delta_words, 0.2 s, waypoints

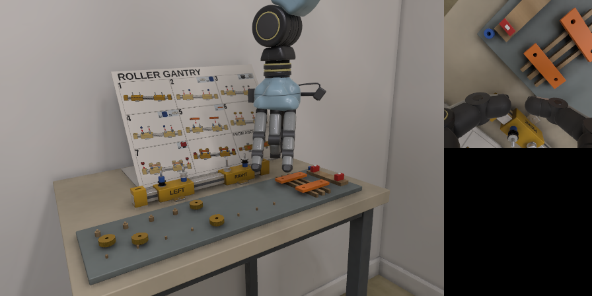R 118 209 715, -1 100 0, -25 0 -97, 15, tips 0 -20 158, 30 124 157, 0 18 160, -30 123 159. Camera 272, -1 26 97, 100 5 0

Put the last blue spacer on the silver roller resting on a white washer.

R right 49 down 5 away 13 cw 16 tipright 1 open 1t500500500i500500500m500500500r500503498
